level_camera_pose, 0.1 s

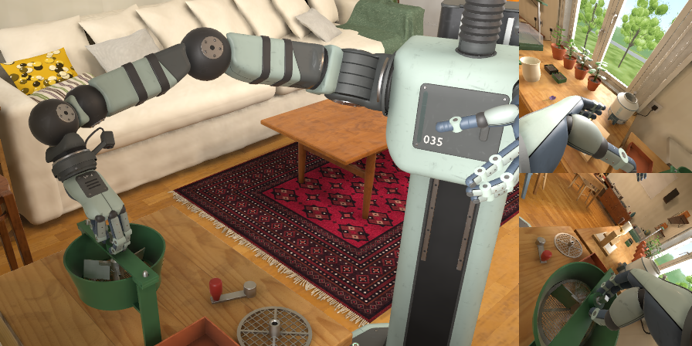R -228 501 706, 1 100 -3, 72 -3 -70, 19, tips 13 21 104, 20 55 106, 5 52 104, -8 37 47. L 231 287 580, -92 38 0, -11 -27 96, 81, tips 13 10 103, 18 -89 104, 3 -89 105, -11 -90 102. Base. Camera 668, 0 47 88, 100 0 0
R443625426501600497572497430019t500500500i500500500m500500500r500500500 L558572395408538500489473596081t500500500i500500500m500500500r500500500 B500500500

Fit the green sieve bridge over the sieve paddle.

R443622426501600497572497430031t500494500i500505500m500506500r500499503
